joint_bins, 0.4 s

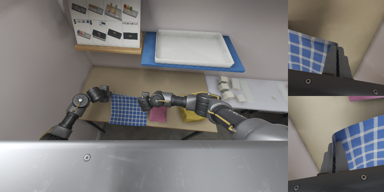R joints 45 10 -89 85 -27 -72 30, 515 -4 895, 60 2 -80, -80 9 -60, 2. L joints 11 24 -20 96 -33 -58 -35, 551 258 910, 56 -9 -82, 82 -6 57, 2. Torso joints 942. Base. Head 0 60. Camera 117 0 1620, 50 0 -87, 0 -100 0

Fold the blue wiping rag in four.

135 123 124 100 136 151 121 0 146 122 117 95 141 140 115 11 128 128 128 128 128 128
